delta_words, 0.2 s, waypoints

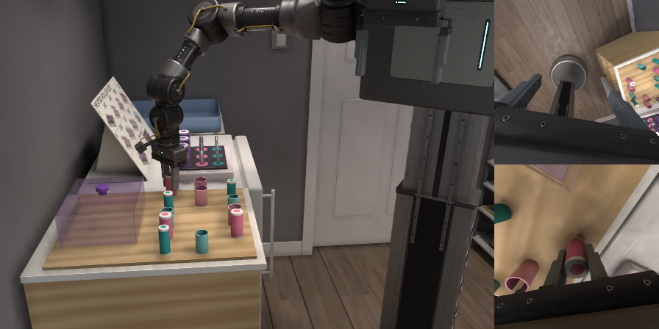R -225 575 1299, 0 100 0, -71 0 70, 30. L 241 142 767, 0 100 0, -85 0 53, 110. Base. Camera 622, 0 37 93, 100 0 0

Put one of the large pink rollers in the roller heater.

R up 25 close 30 L right 0 B500500500
